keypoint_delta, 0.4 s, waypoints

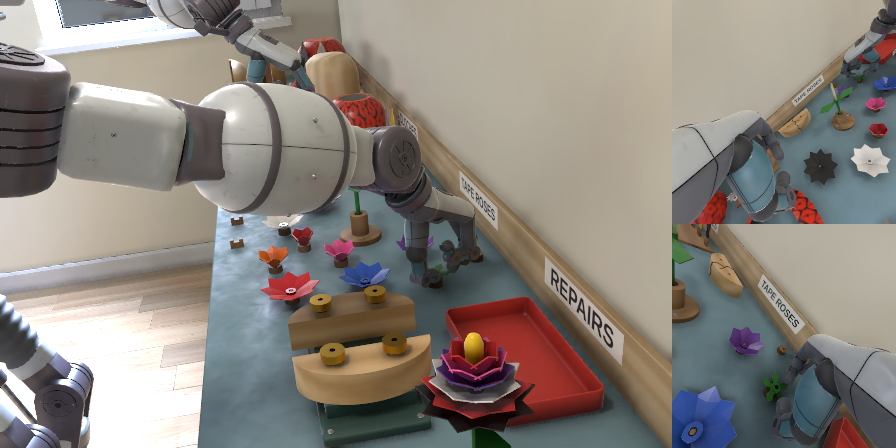R 116 483 871, 5 100 -5, 80 -1 60, 13, tips 24 33 133, 26 78 135, 9 54 90. L -137 308 1291, -1 100 0, -100 -1 10, 10, tips 24 -36 133, 26 -80 135, 9 -54 93. Base. Camera 503, -4 40 92, 99 10 0

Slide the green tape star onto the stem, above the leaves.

R473447540497499504496499489t500500500i500500500m500500500 L499499500497501501505501500t500500500i499500500m500500500 B500500500
